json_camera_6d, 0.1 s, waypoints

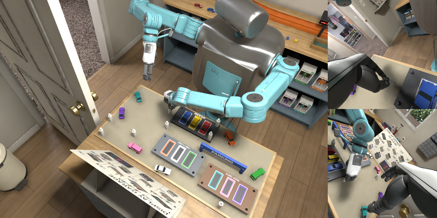R -60 -176 1119, -2 59 81, -21 79 -58, 80, tips 15 0 124, 21 94 125, 4 94 125. L 34 -13 1218, -2 59 81, 53 69 -49, 0, tips 15 -37 124, 16 -58 124, 7 -44 67. Base. Camera 1910, 2 -59 -81
{"right": {"position": [-0.060, -0.176, 1.119], "rotation": [0.978, 0.181, -0.107, -0.209, 0.788, -0.580], "gripper": 0.080, "thumb": [0.015, 0.000, 0.124], "index": [0.021, 0.094, 0.125], "middle": [0.004, 0.094, 0.125]}, "left": {"position": [0.034, -0.013, 1.218], "rotation": [0.846, -0.420, 0.328, 0.532, 0.690, -0.490], "gripper": 0.000, "thumb": [0.015, -0.037, 0.124], "index": [0.016, -0.058, 0.124], "middle": [0.007, -0.044, 0.067]}, "base": [0.000, 0.000, 0.000]}

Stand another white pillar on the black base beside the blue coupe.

{"right": {"position": [-0.061, -0.176, 1.119], "rotation": [0.976, 0.184, -0.115, -0.216, 0.783, -0.584], "gripper": 0.080, "thumb": [0.015, -0.001, 0.124], "index": [0.021, 0.093, 0.125], "middle": [0.004, 0.094, 0.125]}, "left": {"position": [0.054, -0.026, 1.216], "rotation": [0.849, -0.414, 0.329, 0.528, 0.691, -0.494], "gripper": 0.000, "thumb": [0.016, -0.041, 0.123], "index": [0.017, -0.056, 0.123], "middle": [0.007, -0.044, 0.067]}, "base": [0.000, 0.000, 0.000]}
